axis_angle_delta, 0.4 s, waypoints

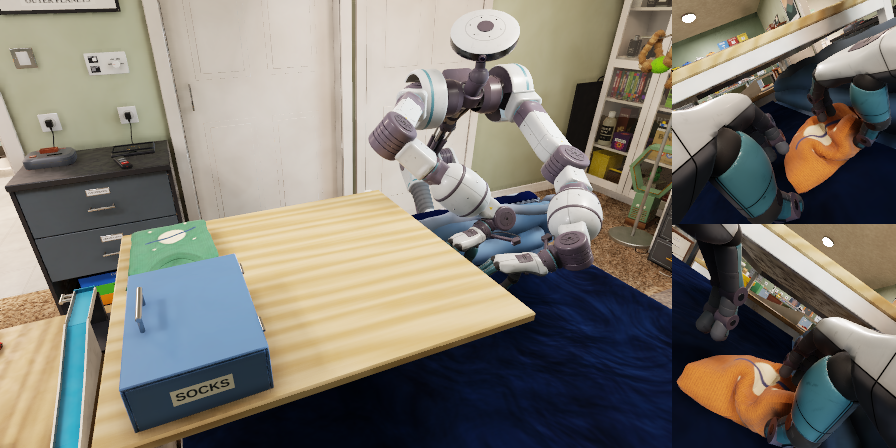R 700 -346 655, 11 -49 -86, 20 -84 50, 57, tips 21 19 153, 29 97 155, 6 97 155. L 822 -286 669, -23 -40 -89, 10 90 -43, 56, tips 21 -20 153, 30 -96 154, 6 -96 155. Base. Camera 1679 -936 1407, -86 20 -46, 24 97 -2

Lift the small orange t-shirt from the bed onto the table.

right position: 0.0 0.3 -0.1; gripper: 4.7; thumb: 0.0 0.6 0.0; index: 0.0 -0.5 0.0; middle: 0.0 -0.5 0.0
left gripper: 5.6; thumb: 0.0 0.0 0.0; index: 0.0 0.0 0.0; middle: 0.0 0.0 0.0
base: 0.0 0.0 0.0
